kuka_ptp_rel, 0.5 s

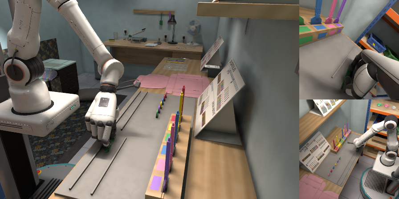R joints -8 12 135 142 -57 -31, 459 -81 817, 0 0 -100, 10 -100 0, 11, tips 25 44 155, 25 89 156, 9 62 105, -14 57 93, -31 55 84. Torso joints 472. Base. Camera 743 -712 1315, -18 89 -42, 98 21 3

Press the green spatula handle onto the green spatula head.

PTP_REL {A1 -5.67, A2 0.49, A3 -0.55, A4 4.06, A5 -2.93, A6 3.36}
GRIP(11.3)
